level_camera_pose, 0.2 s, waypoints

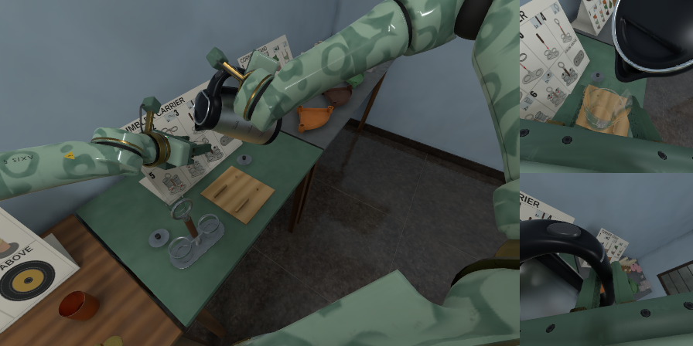R -24 234 506, -14 25 96, 41 -87 28, 17. L -162 371 423, 36 56 75, 90 0 -43, 57. Base. Camera 1464, 0 75 66, 100 0 0
R494559376486525596541413528017 L459593356536556575590500457057 B500500500

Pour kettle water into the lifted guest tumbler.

R493556375486522596536411526000 L459593356536556575590501457053
